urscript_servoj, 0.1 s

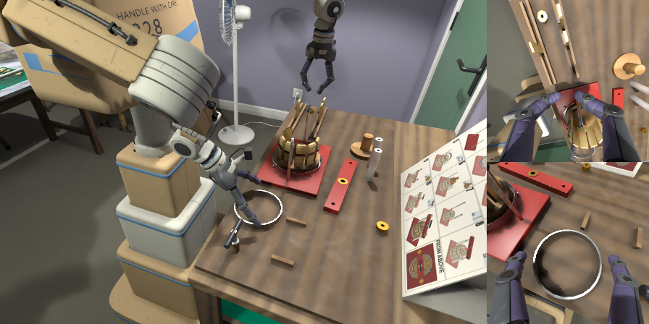R joints 77 5 -137 109 -30 -65 -113, 357 -87 870, 61 20 -77, 32 -95 0, 126, tips 0 -75 146, 0 74 147. L joints 107 39 -122 95 -68 11 -49, 409 325 1013, -1 0 -100, 97 -25 -1, 20, tips 0 18 146, 0 -18 147. Torso joints 620. Base. Camera 516 -590 1394, -29 74 -61, 93 36 0
servoj([1.3461, 0.0926, -2.3950, 1.8991, -0.5288, -1.1414, -1.9637]) # right
rq_move(0) # right
set_thumb([0.000, -0.075, 0.146]) # right
set_index([0.000, 0.074, 0.147]) # right
servoj([1.8628, 0.6738, -2.1255, 1.6667, -1.1829, 0.1959, -0.8593]) # left
rq_move(215) # left
set_thumb([0.000, 0.018, 0.146]) # left
set_index([0.000, -0.018, 0.147]) # left
set_torso([0.620])
set_base([0.000, 0.000, 0.0000])

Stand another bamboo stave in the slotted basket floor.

servoj([1.3461, 0.0965, -2.3873, 1.9035, -0.5395, -1.1428, -1.9612]) # right
servoj([1.8198, 0.7378, -2.1849, 1.5021, -1.1380, 0.2100, -0.9666]) # left
rq_move(216) # left
set_torso([0.619])
set_base([0.000, 0.000, 0.0001])
